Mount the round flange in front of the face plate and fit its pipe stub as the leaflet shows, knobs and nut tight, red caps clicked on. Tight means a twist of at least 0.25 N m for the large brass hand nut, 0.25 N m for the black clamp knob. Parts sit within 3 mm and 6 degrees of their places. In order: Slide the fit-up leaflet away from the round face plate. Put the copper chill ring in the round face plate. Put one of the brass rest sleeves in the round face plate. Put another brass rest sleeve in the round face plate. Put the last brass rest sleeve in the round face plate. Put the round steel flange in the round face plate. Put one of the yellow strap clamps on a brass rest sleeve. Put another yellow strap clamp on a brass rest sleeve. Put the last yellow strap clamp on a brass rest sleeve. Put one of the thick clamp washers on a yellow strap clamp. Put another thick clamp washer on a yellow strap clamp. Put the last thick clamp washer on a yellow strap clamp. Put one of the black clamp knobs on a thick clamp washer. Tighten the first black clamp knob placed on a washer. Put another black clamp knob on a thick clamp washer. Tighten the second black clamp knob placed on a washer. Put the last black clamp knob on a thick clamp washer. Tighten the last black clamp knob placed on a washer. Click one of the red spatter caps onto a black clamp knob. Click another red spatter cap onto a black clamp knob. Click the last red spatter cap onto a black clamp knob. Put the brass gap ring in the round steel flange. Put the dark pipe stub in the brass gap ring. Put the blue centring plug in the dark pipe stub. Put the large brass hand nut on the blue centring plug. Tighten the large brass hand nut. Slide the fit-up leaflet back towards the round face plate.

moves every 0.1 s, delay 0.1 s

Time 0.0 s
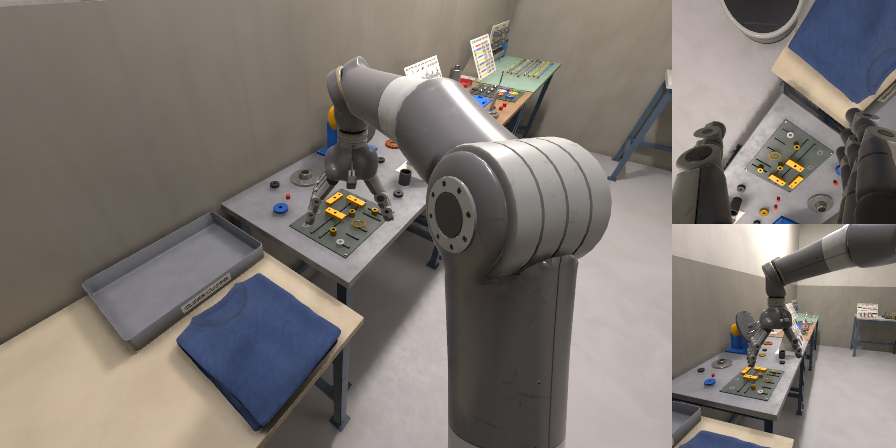C541 R509615394500600500400500509152t500408676i530590678m500590678r470590678e535541298 E505540

hold
R500498500
R500493500e500493500
R500487500e500486500
R500481500e500481500
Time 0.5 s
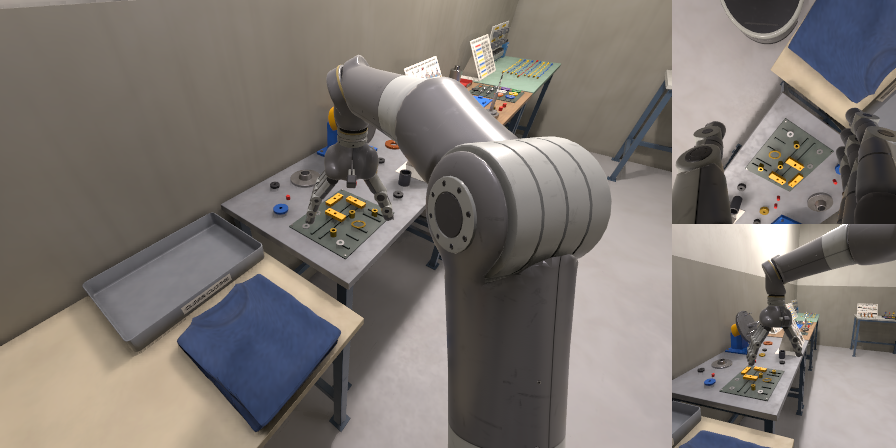C541 R509615394500600500400500509152t500408676i530590678m500590678r470590678e535541298 E505540

R500477500e500480500
R500474500e500479499
R500476500e500479500
R500479500e500479500
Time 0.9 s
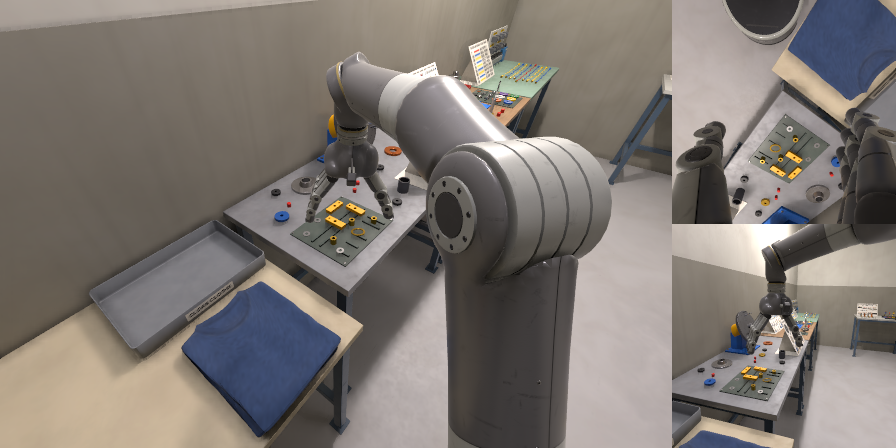C541 R509614394500600500400500508152t500408676i530590678m500590678r470590678e535541298 E505540

R500479500e500479500
R500479499e500479500
R500479499e500479500
R501480500e500480500
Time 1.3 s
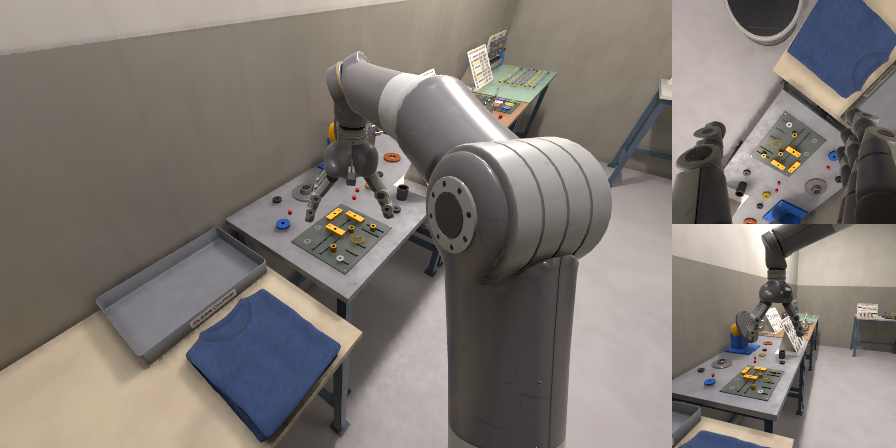C541 R508614393500600500400500508152t500408676i530590678m500590678r470590678e535541298 E505540

R501481501e500480500
R500480500e500480500
R499480499e500480500
R500480500e500480500
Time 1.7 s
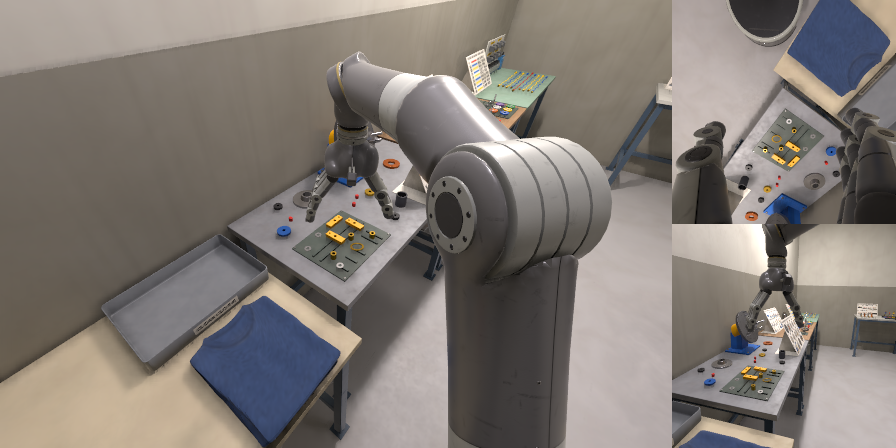C541 R508614393500600500400500508152t500408676i530590678m500590678r470590678e535541298 E505540

R501482500e500480500
R500486500e500480500
R500492500e500486500
hold
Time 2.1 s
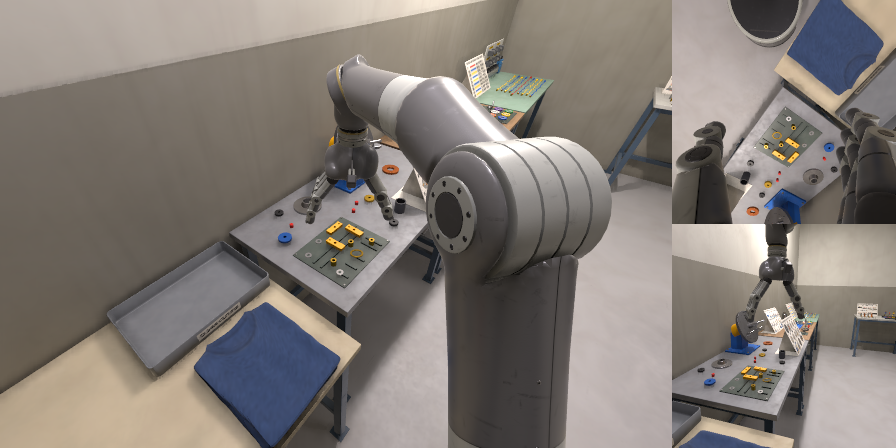C540 R509616394500600500400500509152t500408676i530590678m500590678r470590678e535541298 E505540

hold
hold
hold
hold
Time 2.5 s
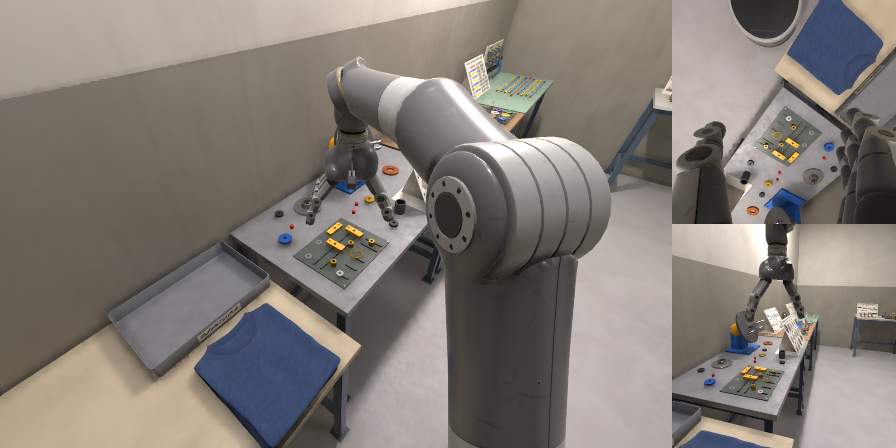C541 R509616394500600500400500509152t500408676i530590678m500590678r470590678e535541298 E505540

B500500499
B501500493
B503500485
B505500477
B507500469
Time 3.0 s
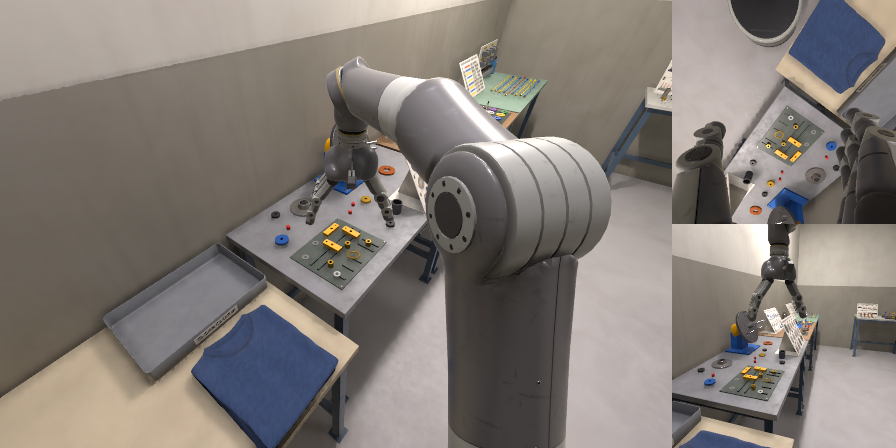C540 R509615394500600500400500509152t500408676i530590678m500590678r470590678e535541299 E505540

R501500500 B509500462
B510500455
B511499448
B512499442
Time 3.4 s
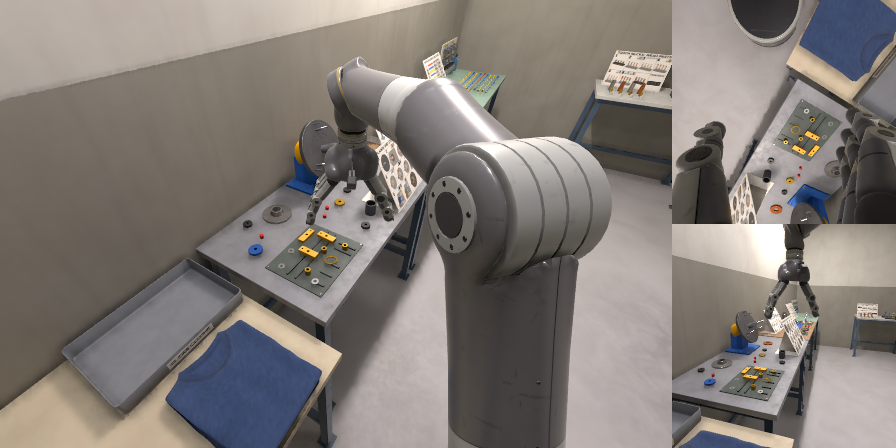C541 R509616393500600500400500509152t500408676i530590678m500590678r470590678e536541299 E505540

R502499501 B514499437
B515499432
B516499428
B516499424
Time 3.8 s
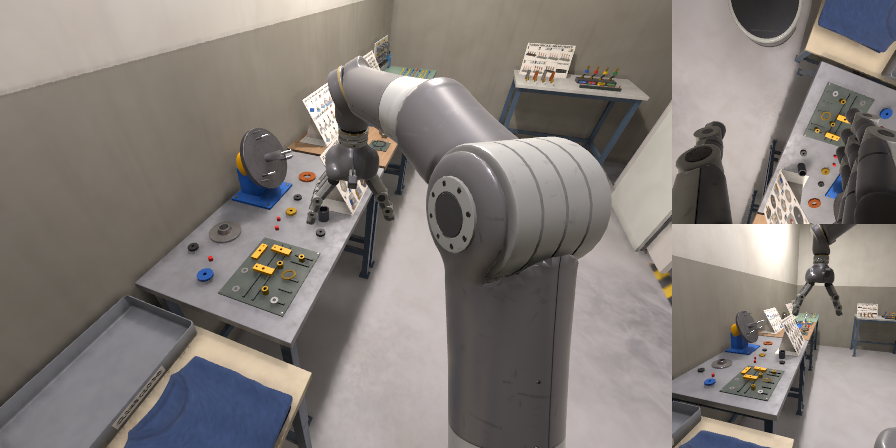C541 R509616394500600500400500509152t500408676i530590678m500590678r470590678e537541299 E505540

B517499422
B518499420
R501500500 B518499419
B517498418
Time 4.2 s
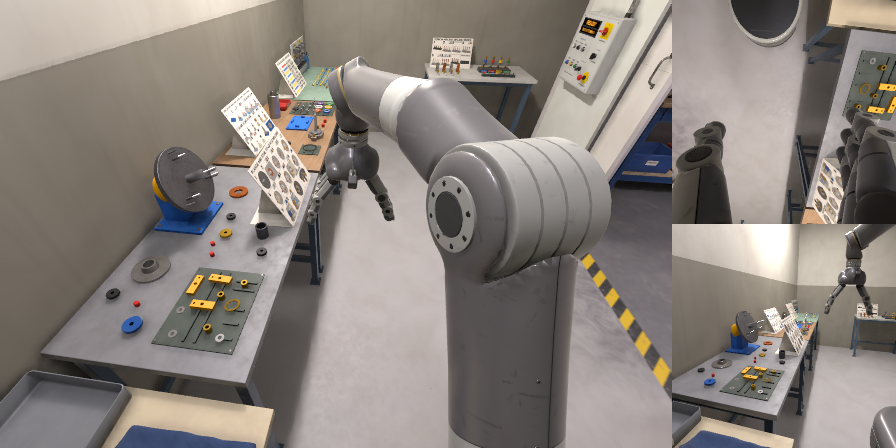C541 R509615394500600500400500509152t500408676i530590678m500590678r470590678e535541299 E505540

B517498419
B517498422
B517499425
B516499428
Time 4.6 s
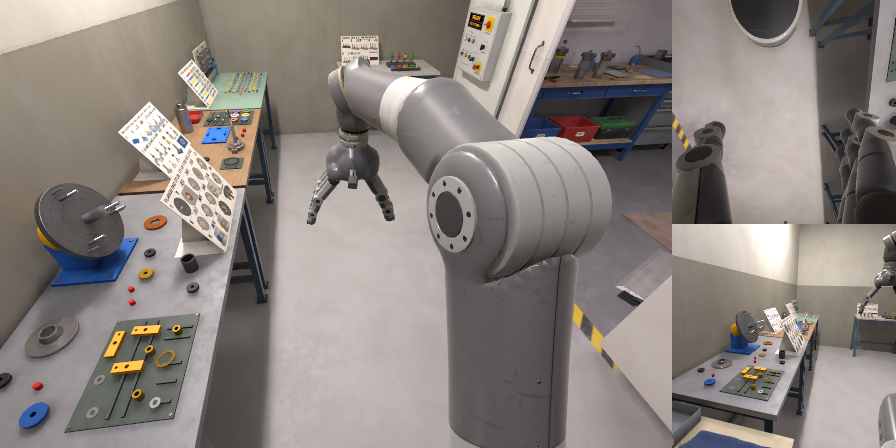C541 R509615394500600500400500509152t500408676i530590678m500590678r470590678e537541299 E505540

B515499430
R500500499 B514499434
B513499440
B512499446
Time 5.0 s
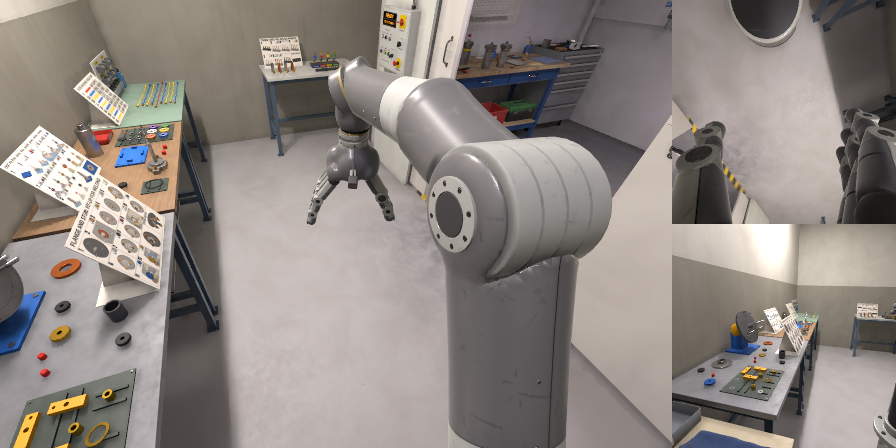C541 R509616394500600500400500509152t500408676i530590678m500590678r470590678e536541299 E505540

B511499452
B509499459
R499499500 B507499466
B505499473
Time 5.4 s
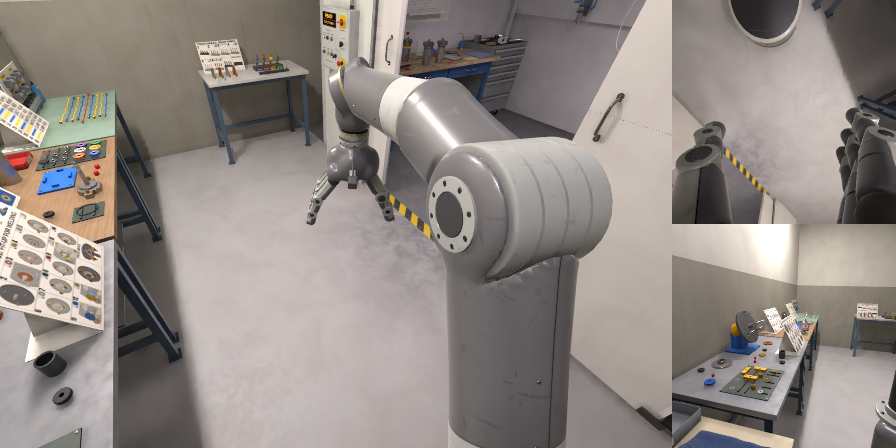C541 R509616394500600500400500509152t500408676i530590678m500590678r470590678e535541299 E505540

R499500499 B504499481
B502499490
R499500499 B501499498
B503499504
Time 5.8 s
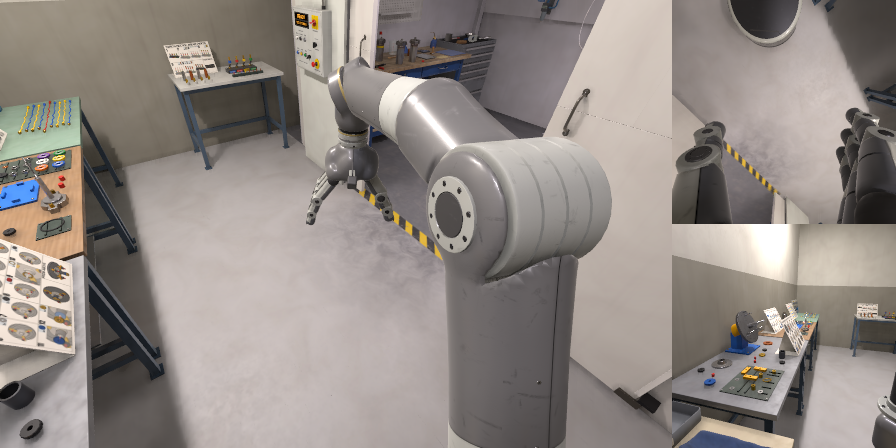C541 R509616393500600500400500509152t500408676i530590678m500590678r470590678e534541298 E505540

R499499500 B508499510
B512500517
B517500524
B521500530
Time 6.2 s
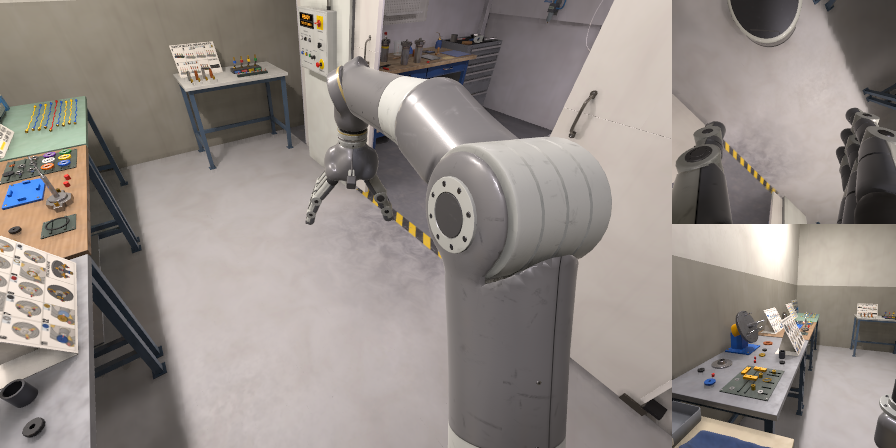C541 R508616393500600500400500509152t500408676i530590678m500590678r470590678e534541299 E505540

R499500500 B525500536
B529501542
B533501548
B537502553
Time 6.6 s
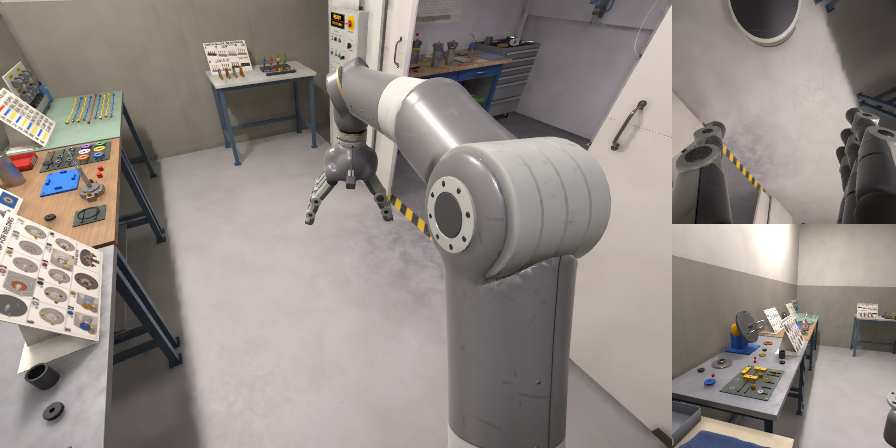C540 R508615393500600500400500509152t500408676i530590678m500590678r470590678e534541300 E505540

R500500500 B541502558
B544503561
B547503565
R499500500 B550504568
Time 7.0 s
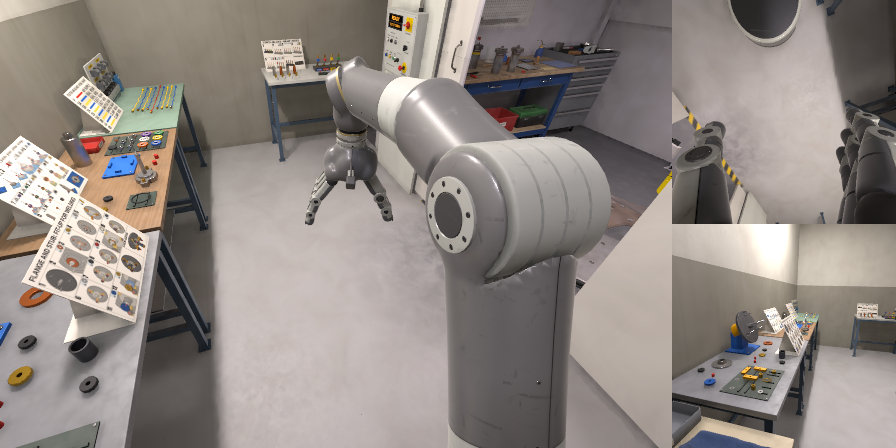C541 R508616393500600500400500508152t500408676i530590678m500590678r470590678e533541301 E505540

B553504572
B555505573
R499500500 B557505576
B559505577
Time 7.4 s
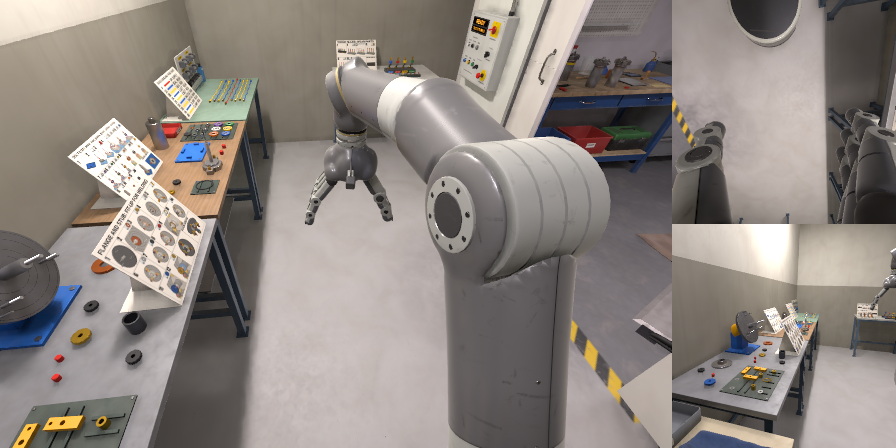C541 R508616393500600500400500509152t500408676i530590678m500590678r470590678e533541301 E505540

B561505578
B563505580
B564506581
B564506582
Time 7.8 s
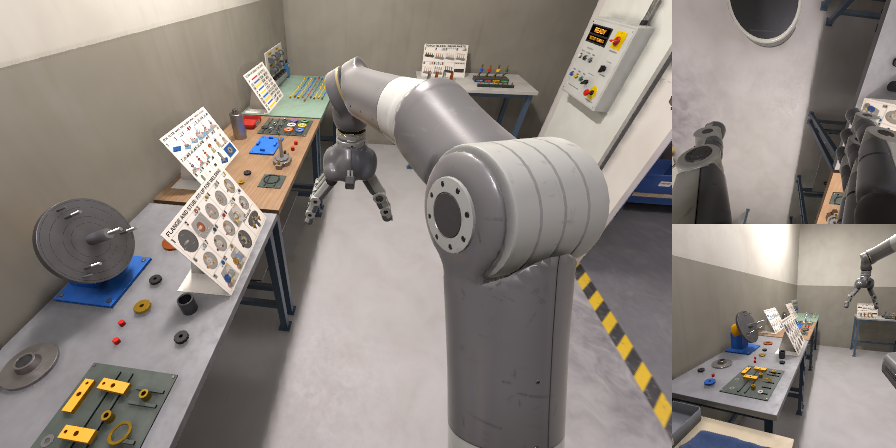C541 R508616393500600500400500509152t500408676i530590678m500590678r470590678e532541302 E505540

B564506580
B564506580
B563506580
B563506580
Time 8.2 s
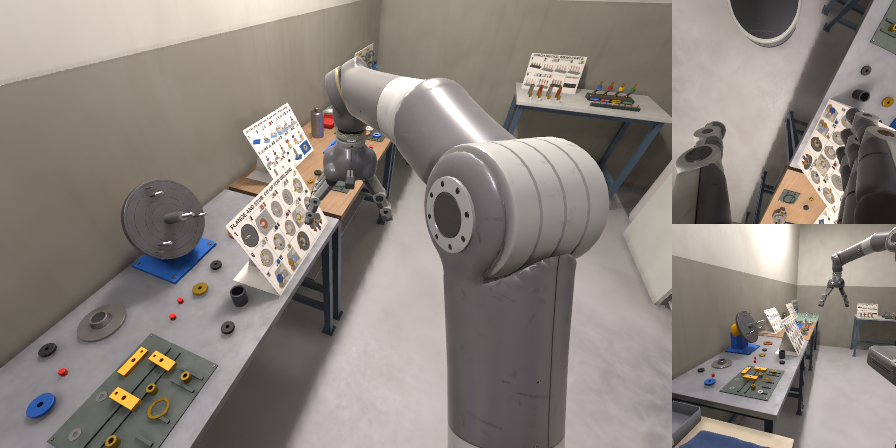C541 R508616393500600500400500509152t500408676i530590678m500590678r470590678e532541302 E505540

B562506579
B561505577
B559505574
B558505574
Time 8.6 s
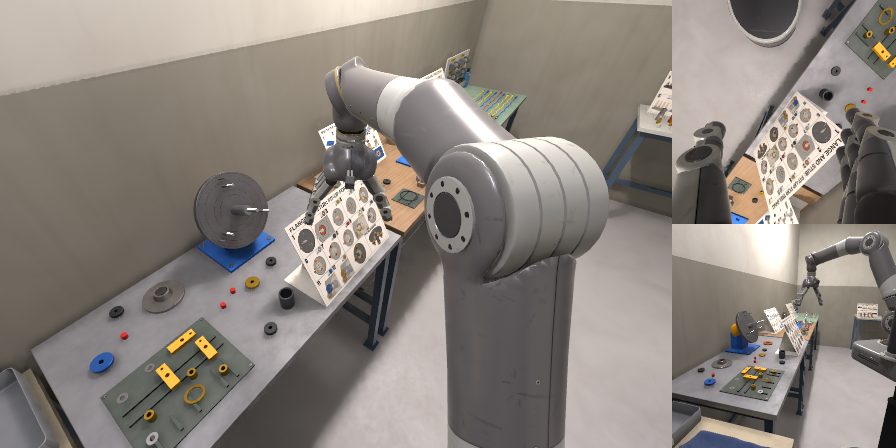C541 R508616393500600500400500508152t500408676i530590678m500590678r470590678e534541298 E505540

B556505570
B553504566
B550504562
B548504559
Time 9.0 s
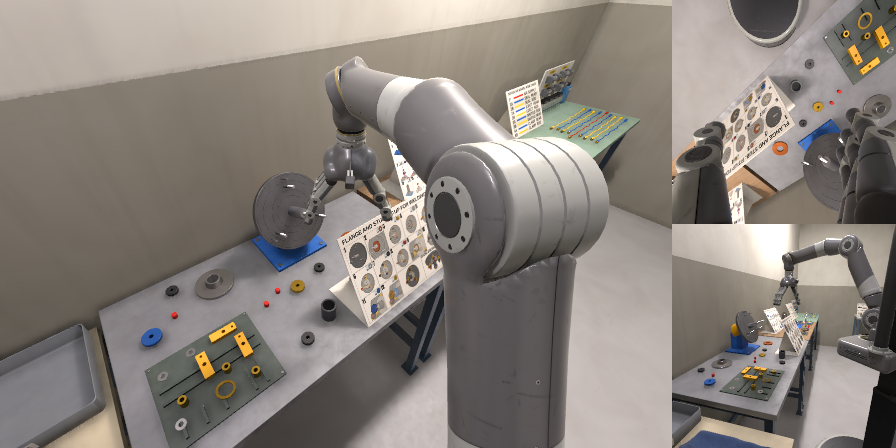C541 R508616393500600500400500509152t500408676i530590678m500590678r470590678e533541301 E505540

R500499499 B545503555
B541503548
B537502544
B534502539
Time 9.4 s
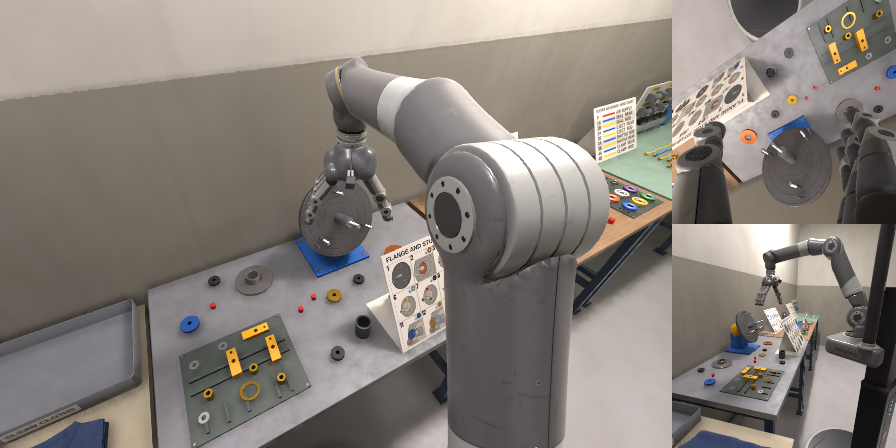C541 R508616393500600500400500509152t500408676i530590678m500590678r470590678e533541300 E505540

B530502535
R501500500 B526501529
B522501522
B518501519
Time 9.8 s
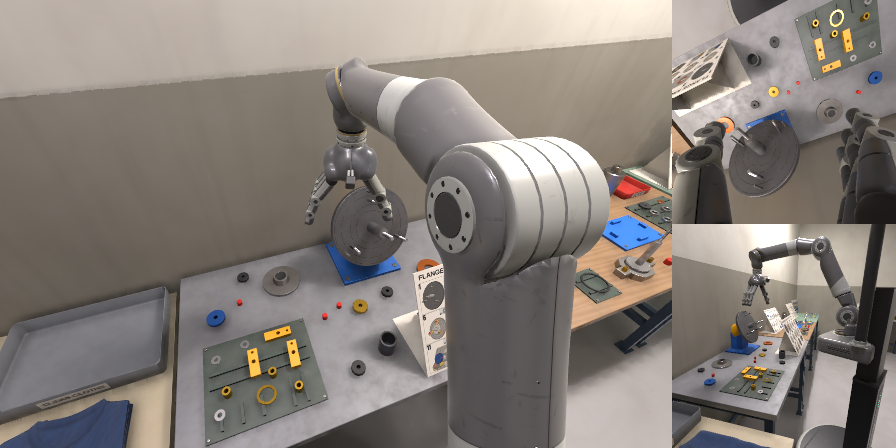C541 R509616393500600500400500509152t500408676i530590678m500590678r470590678e534541299 E505540

B514501514
B510501509
R501500499 B505500505
hold
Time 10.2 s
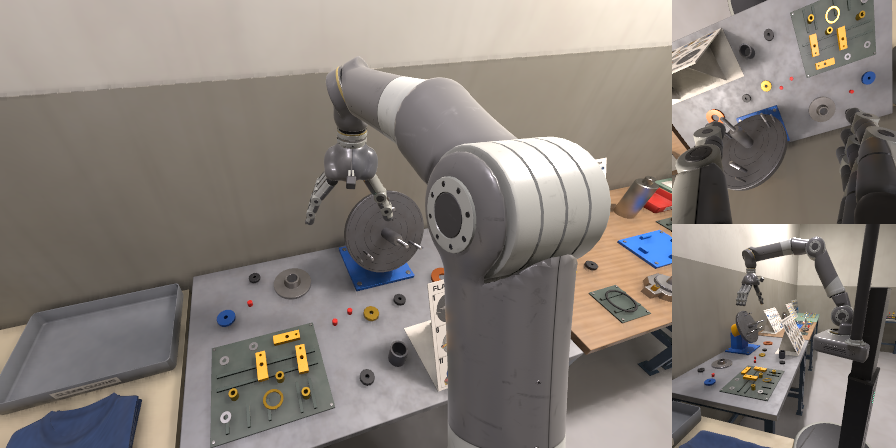C541 R508616393500600500400500509152t500408676i530590678m500590678r470590678e535541298 E505540

hold
hold
hold
hold
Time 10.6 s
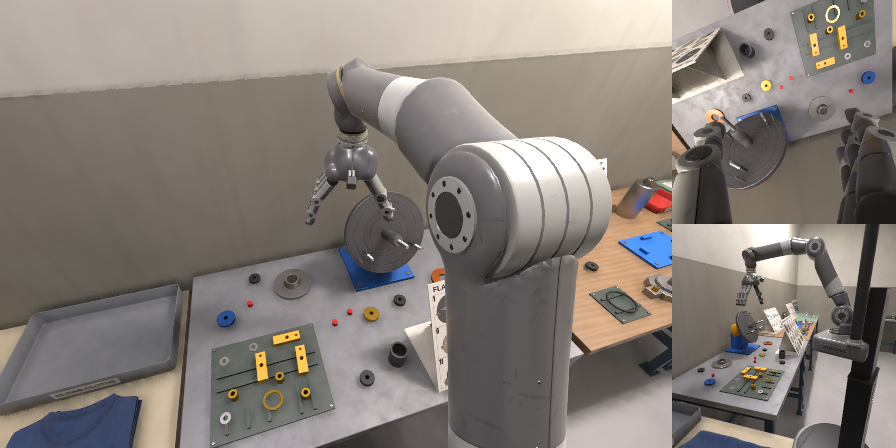C541 R509616393500600500400500509152t500408676i530590678m500590678r470590678e535541298 E505540

hold
hold
hold
hold
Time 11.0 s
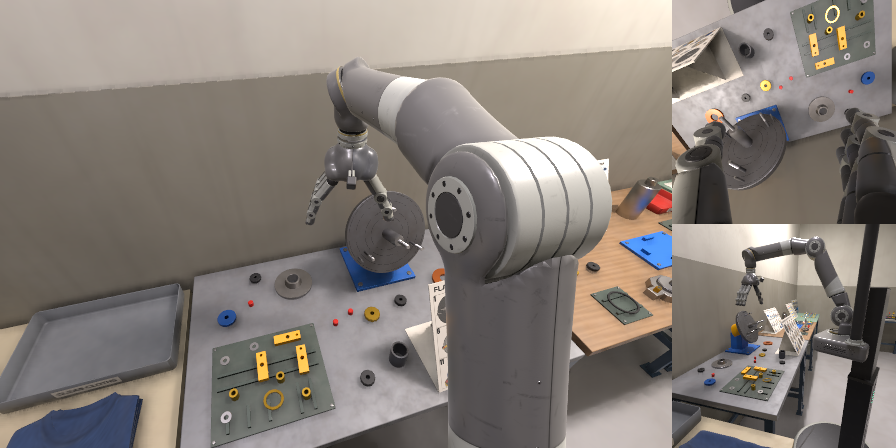C541 R509616393500600500400500509152t500408676i530590678m500590678r470590678e535541298 E505540

E500501
E495515
E486537
E480554
E480552
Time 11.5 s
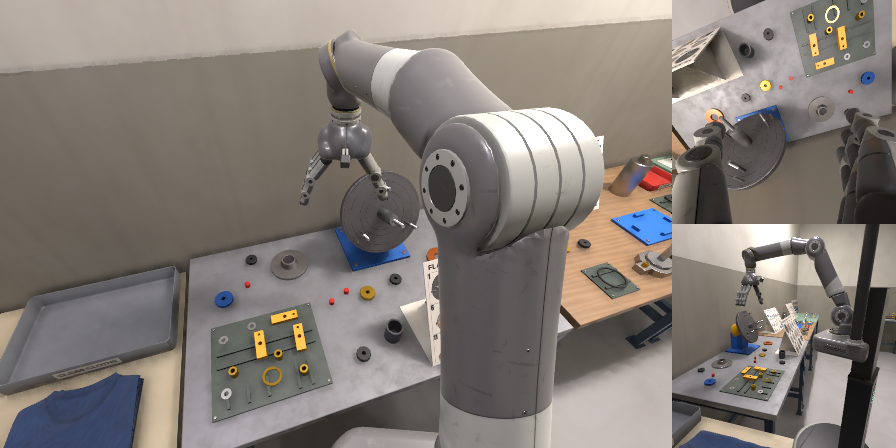C548 R501613394500600500400500504152t500408676i530590678m500590678r470590678e531538301 E503547

hold
hold
hold
hold
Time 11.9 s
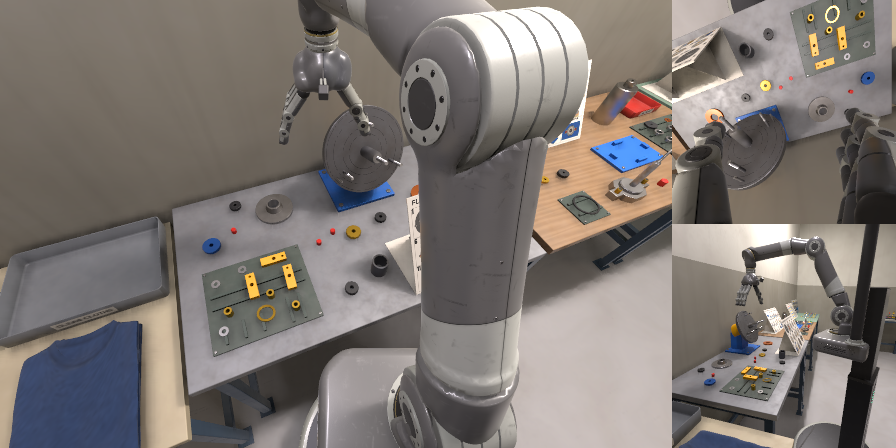C554 R494611395500600500400500499152t500408676i530590678m500590678r470590678e528536303 E500554

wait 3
R504496500500501500500t500506500i500494500m500494500r500494500
R509493499499503499500t500512500i500488500m500488500r500488500
R520496499497507499500t500511500i500489500m500489500r500489500
R530504498495512498500t500509499i500490499m500490499r500490499
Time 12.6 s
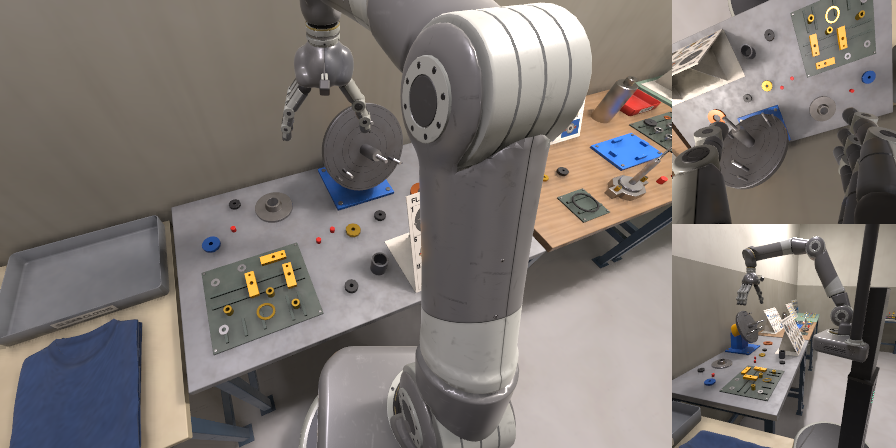C554 R496609395501600499400501503141t500416677i530581679m500581679r470581679e529535303 E500554

R541511498493519496500t500507499i500489499m500489499r500489499
R547516497491524493500t500506500i500489500m500489500r500489500
R549518496489527491500t500507500i500488500m500488500r500488500
R548519496489529490500t500507500i500488500m500488500r500487500
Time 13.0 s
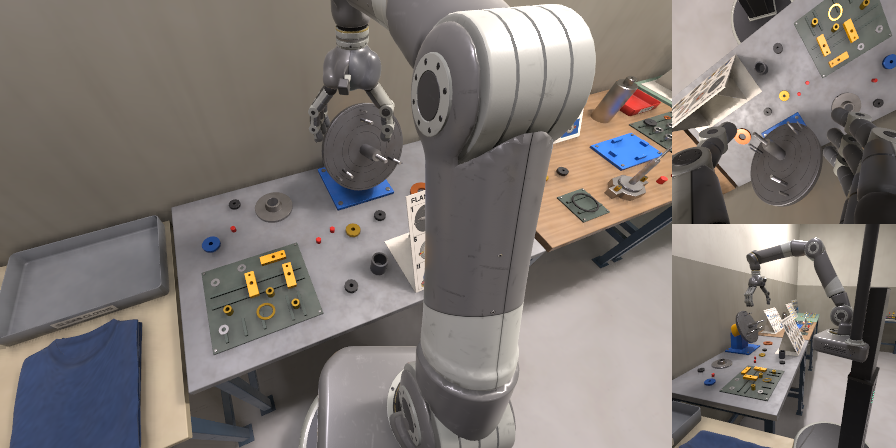C554 R512613394505599489404508528121t500424676i530569678m500569678r470569678e531537306 E500554

R548518496490530488500t500508499i500488500m500488500r500488500
R549518496490530486500t500509499i500488500m500488500r500488500
R549519496491527485500t500509499i500488500m500488500r500488500
R548519497493524485500t500510500i500488500m500488500r500488500
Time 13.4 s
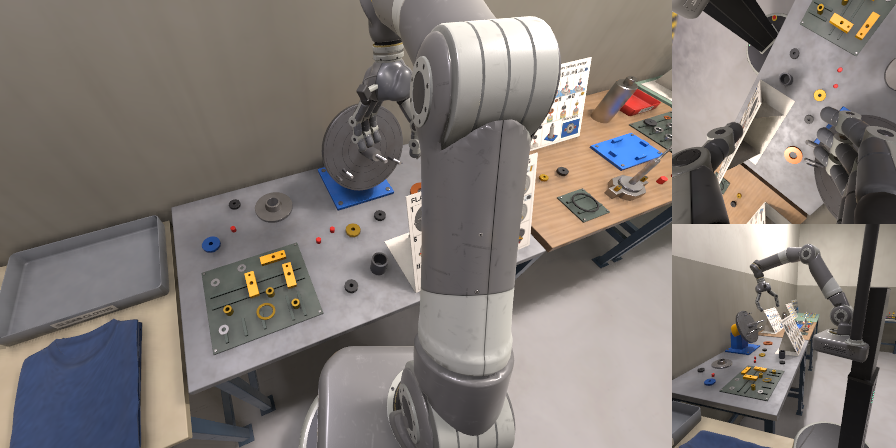C554 R537622391513593467434533568095t500434676i530552678m500552678r470552678e533544318 E500554

R545519495494520487500t500511500i500495500m500495500r500495500
R540519494495515490500t500511500i500495500m500495500r500495500
R530519494497510493500t500511500i500496500m500496500r500496500
R520517493499505495500t500512500
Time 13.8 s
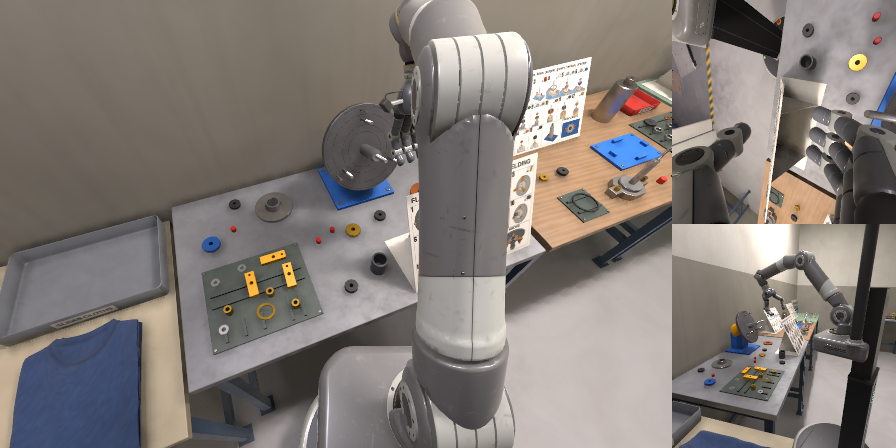C554 R556630389518587455463549579074t500446676i530544678m500544678r470543678e535549324 E500554

R510513493500502498500t500503500
R504509494t500512499i500492499m500492499r500492499
R501505497t500501500i500499500m500499500r500499500
Rt500512498i500495499m500495499r500495499
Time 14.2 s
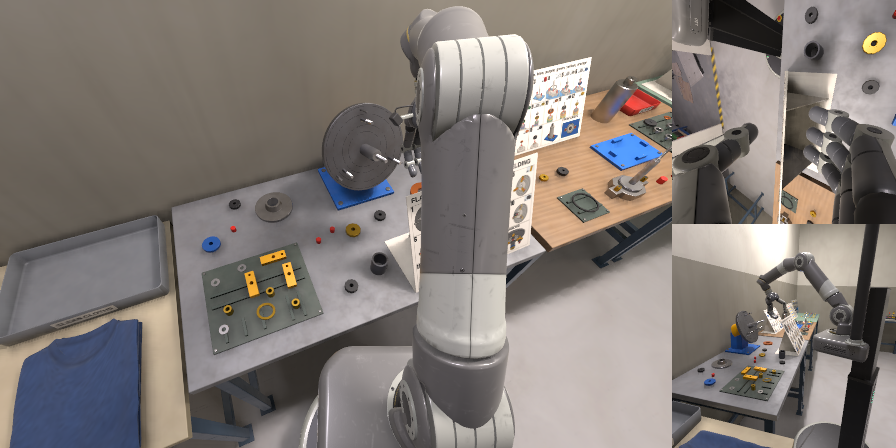C554 R560636386519587454467550580059t500456675i530538678m500538678r470538678e536549324 E500554

Rt500501500i500503500m500503500r500503500
R500500500
Rt500497501
hold
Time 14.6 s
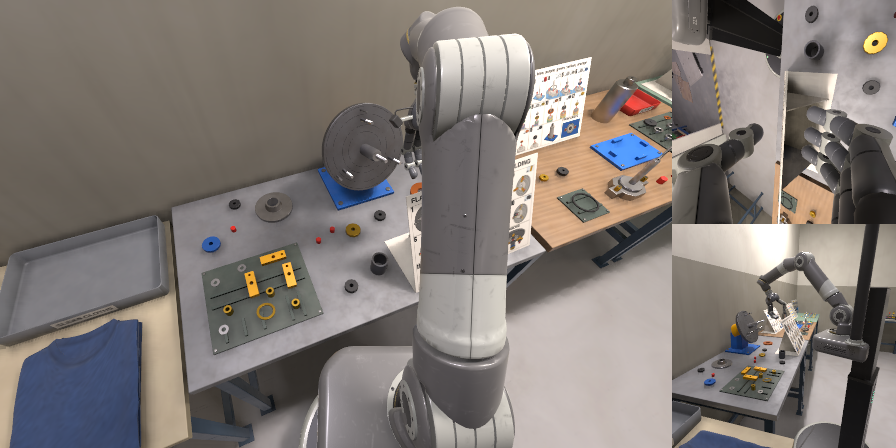C554 R560636386519587454466550580058t500459675i530540678m500540678r470539678e536549324 E500554

R500501499
R502509496
R504518493
R505523490
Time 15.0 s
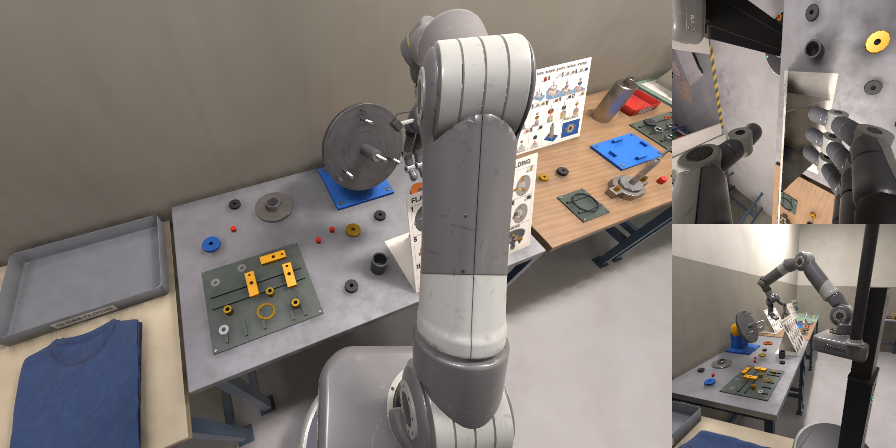C554 R561640385519587454466550580059t500458676i530540678m500540678r470540678e536549324 E500554

R505523489
R504518490
R503513493
R502507497
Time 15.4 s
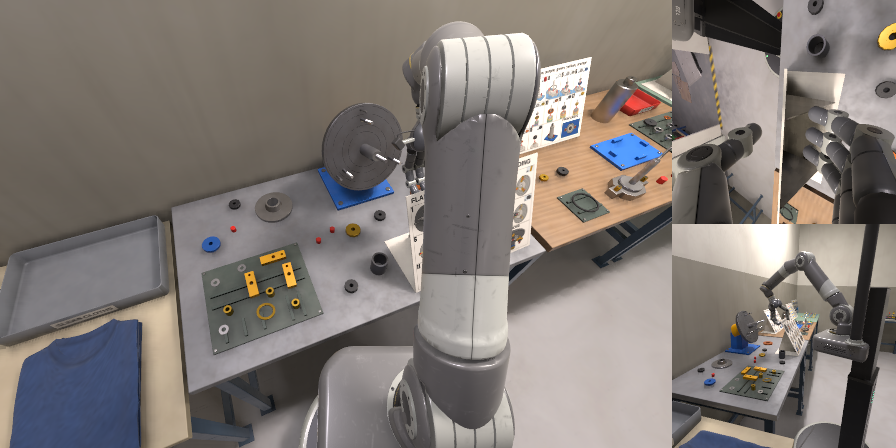C554 R563649381519586454466550580059t500458676i530540678m500540678r470540678e537548324 E500554

R501502499
hold
hold
Rt500505500i500496500m500496500r500496500
hold
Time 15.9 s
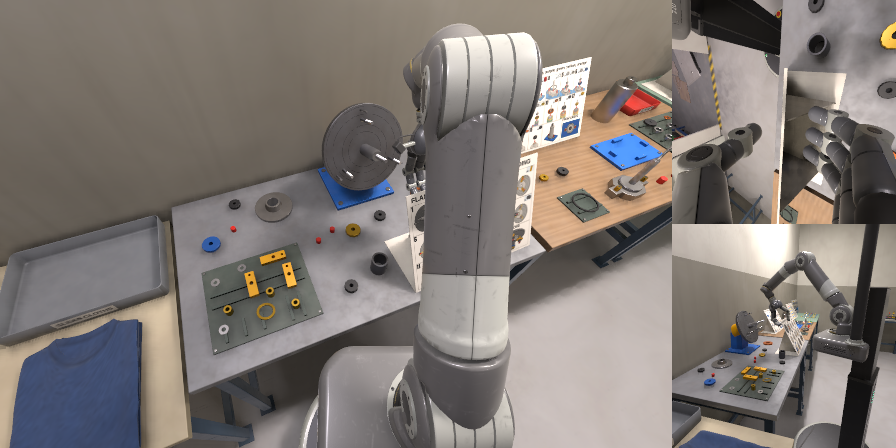C554 R563649380519587454466550580059t500458676i530540678m500540678r470540678e537548323 E500554

Rt500505500i500496500m500496500r500496500
Rt500505500i500496500m500496500r500496500
Rt500505500i500496500m500496500r500496500
Rt500505500i500496500m500496500r500496500
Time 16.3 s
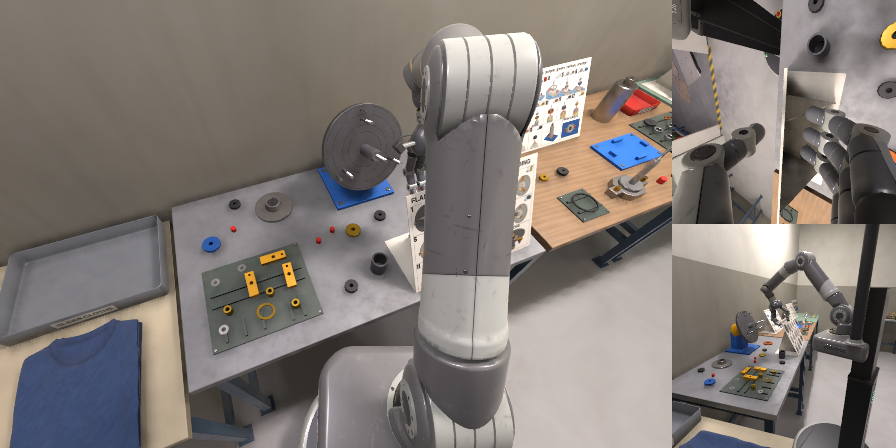C554 R563649380519587454466550580048t500464676i530535678m500535678r470535678e537548323 E500554

Rt500505500i500496500m500496500r500496500
Rt500505500i500496500m500496500r500496500
Rt500505500i500496500m500496500r500496500
Rt500505500i500496500m500496500r500496500
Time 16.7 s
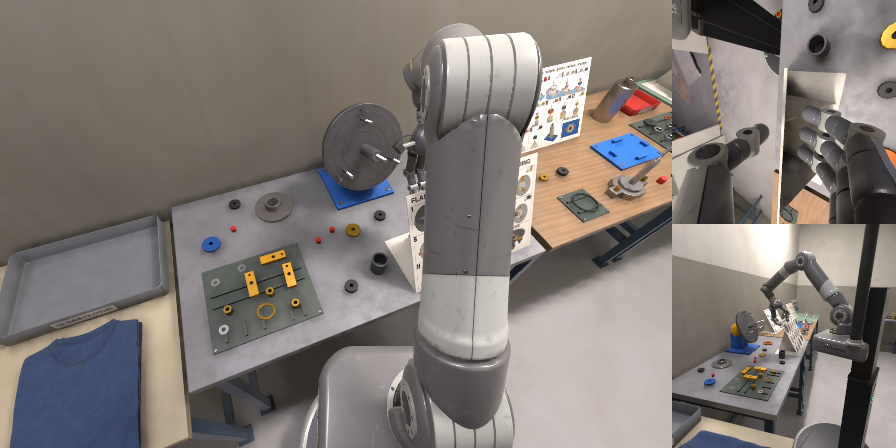C554 R563649380519587454466550580038t500469676i530530678m500530678r470530678e537548323 E500554

Rt500505500i500496500m500496500r500496500
Rt500505500i500496500m500496500r500496500
Rt500505500i500496500m500496500r500496500
Rt500505500i500496500m500496500r500496500
